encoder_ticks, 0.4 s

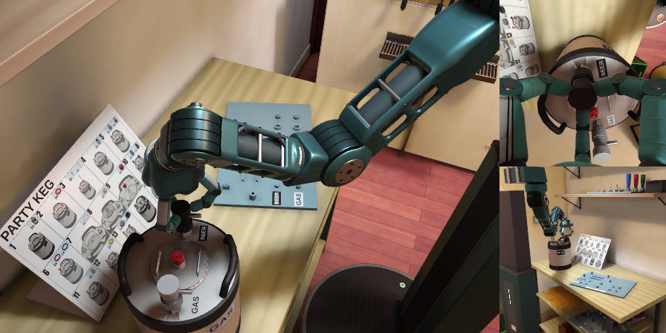R joints -35 40 85 -38 -105 -128, 531 238 1087, -1 1 -100, -83 56 1, 31, tips 0 -24 136, 20 12 136, -20 12 136. Torso joints 798. Base. Camera 321 665 1705, 14 -67 -73, -98 -20 0
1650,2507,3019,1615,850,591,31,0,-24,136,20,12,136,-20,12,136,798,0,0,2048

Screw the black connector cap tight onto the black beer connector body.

1647,2516,3001,1597,836,626,15,0,-20,134,14,7,132,-14,8,132,798,0,0,2048
